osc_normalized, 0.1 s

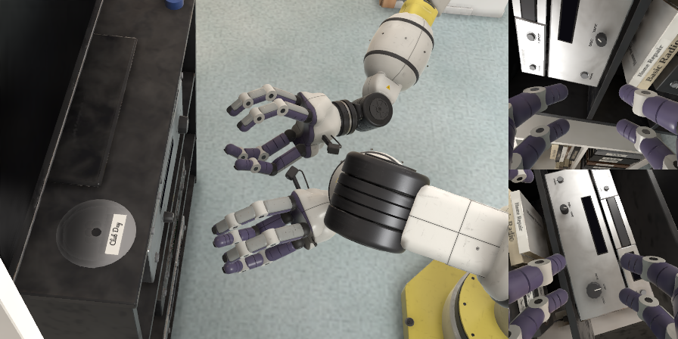R 795 -73 65, 83 55 12, 3 -26 97, 79, tips 29 -52 235, 29 53 235, -29 53 235, -29 -53 235. L 761 188 40, 83 54 -12, 3 -26 -97, 74, tips 30 50 235, 29 -50 234, -29 -50 235, -29 50 235. Camera 666 802 1181, 6 -58 -81, -98 -20 7

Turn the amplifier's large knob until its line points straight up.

done
